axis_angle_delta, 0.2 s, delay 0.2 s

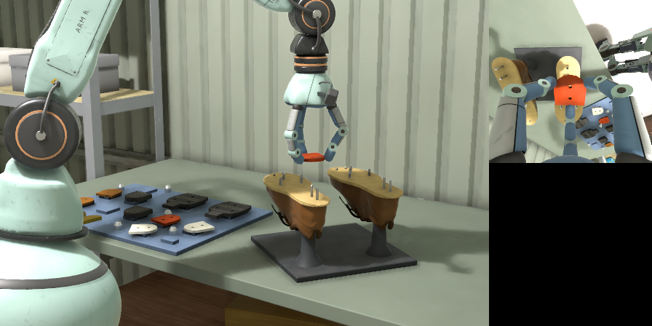R 323 -301 1011, -1 0 -100, -43 90 0, 51, tips 0 -33 146, 28 16 146, -31 18 146. Base. Camera -780 -982 1295, 78 59 -23, 60 -80 -1

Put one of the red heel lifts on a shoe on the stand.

position: 0.0 -1.3 -2.6; rotation: 0.00 0.00 1.00 0.5; gripper: 3.6; thumb: 0.0 1.0 -0.2; index: -1.1 -0.7 -0.4; middle: 1.1 -0.7 -0.4
